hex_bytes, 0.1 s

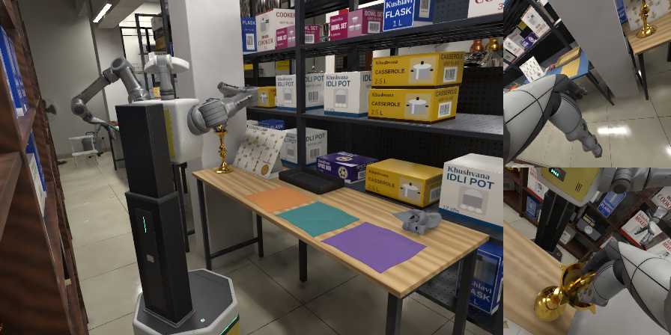R -212 318 2005, 0 100 0, -80 -1 -60, 33, tips 15 26 134, 25 74 136, 6 75 135, -10 43 71. L -910 327 1900, 0 100 0, -55 0 -84, 104, tips 9 10 133, 25 -112 135, 7 -113 135, -11 -113 131. Base. Camera 597, -2 28 96, 100 6 0

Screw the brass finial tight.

800800800800800800C4C80380D8008007E78008007E1800800800800800800800800800800000800800800800800800800800800800800800800800800
